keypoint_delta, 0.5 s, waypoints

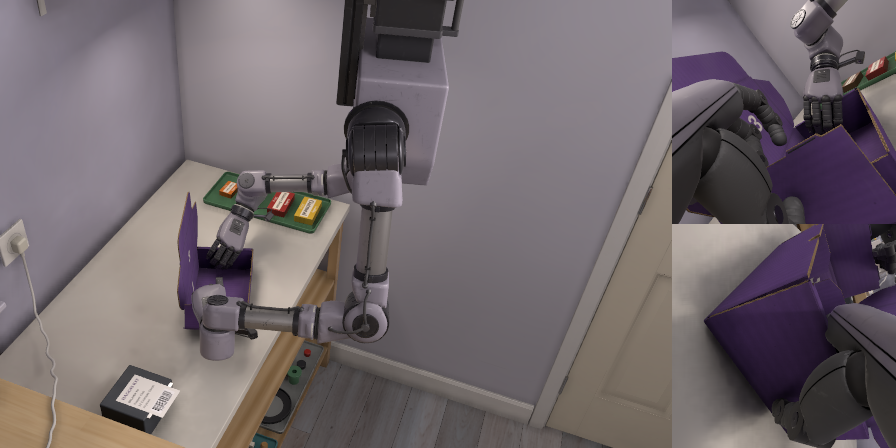R -221 1362 1447, -49 86 -14, 6 -12 -99, 3, tips 11 40 121, 21 57 124, 5 59 124, -12 61 120, -31 63 109. L -200 1266 1193, -13 83 55, 19 56 -80, 30, tips 15 -15 108, 24 -76 110, 5 -45 76, -11 -40 66, -27 -38 59. Base. Camera 1380, 5 64 77, 100 -7 0

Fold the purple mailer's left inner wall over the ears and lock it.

R502510497504501496503502505t508528486i499482492m500493497r500499499l500499500 L498493513504502492504510488t500498500i500500500m500502497r500499500l500501500 B500500500
